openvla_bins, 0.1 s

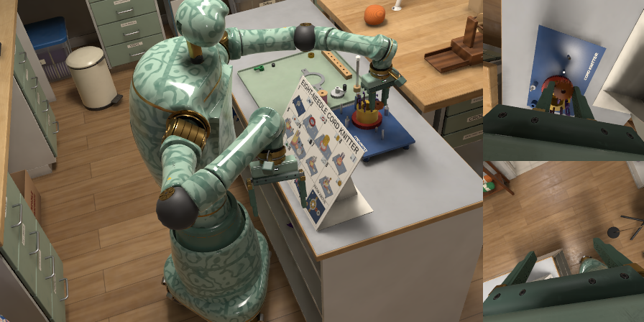R 94 113 1279, 16 94 31, -98 17 -3, 110. L 453 -190 1720, 12 72 68, -93 32 -18, 34. Base. Camera 1241, -12 -73 -68

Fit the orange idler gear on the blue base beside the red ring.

128 128 128 128 128 128 255 130 139 137 128 128 128 61 128 128 128
